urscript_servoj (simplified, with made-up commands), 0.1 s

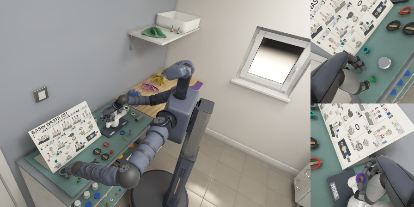R joints 45 15 -56 100 29 -79 31, 537 25 126, 0 0 -100, 86 50 0, 14, tips 18 26 107, 18 65 108, 6 44 65, -10 41 58, -22 41 52. L joints 68 90 -97 97 114 -29 -43, 444 473 86, 0 0 -100, -87 50 0, 27, tips 15 -26 124, 24 -67 125, 6 -68 125, -10 -40 66, -22 -39 59. Torso joints 721. Base. Camera -96 983 1131, 23 -79 -57, -92 -37 14
right: servoj([0.7926, 0.2691, -0.9781, 1.7420, 0.4993, -1.3793, 0.5418])
right: rq_move(219)
right: set_thumb([0.018, 0.026, 0.107])
right: set_index([0.018, 0.065, 0.108])
right: set_middle([0.006, 0.044, 0.065])
right: set_ring([-0.010, 0.041, 0.058])
right: set_little([-0.022, 0.041, 0.052])
left: servoj([1.1805, 1.5670, -1.6871, 1.6875, 1.9848, -0.5047, -0.7422])
left: rq_move(184)
left: set_thumb([0.015, -0.026, 0.124])
left: set_index([0.024, -0.067, 0.125])
left: set_middle([0.006, -0.068, 0.125])
left: set_ring([-0.010, -0.040, 0.066])
left: set_little([-0.022, -0.039, 0.059])
set_torso([0.721])
set_base([0.000, 0.000, 0.0000])

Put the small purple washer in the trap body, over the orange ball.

right: servoj([0.7870, 0.2692, -0.9810, 1.7395, 0.4941, -1.3724, 0.5420])
right: rq_move(230)
right: set_thumb([0.018, 0.028, 0.105])
right: set_index([0.018, 0.061, 0.106])
right: set_middle([0.006, 0.045, 0.065])
right: set_ring([-0.011, 0.042, 0.058])
right: set_little([-0.021, 0.040, 0.053])
left: rq_move(185)
left: set_index([0.023, -0.067, 0.126])
left: set_middle([0.006, -0.067, 0.125])
left: set_little([-0.021, -0.039, 0.059])
set_base([0.000, 0.000, -0.0001])
